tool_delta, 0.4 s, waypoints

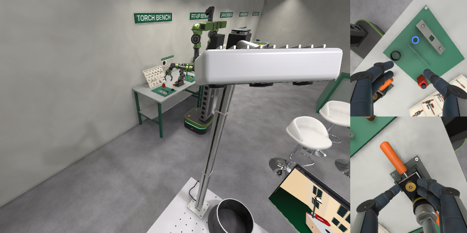R 121 976 2486, 0 100 0, 37 0 -93, 35, tips 0 -26 145, 12 26 146, -12 25 147. L -95 891 2179, 0 100 0, -100 0 -1, 62, tips 0 40 146, 12 -39 147, -12 -39 147. Base. Camera 1866, 1 59 81, 100 -1 0

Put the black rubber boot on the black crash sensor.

R619408483500500500501t500499500i500500500m500500500 L500500500500500500501t500500500i500500500m500500500 B500500500
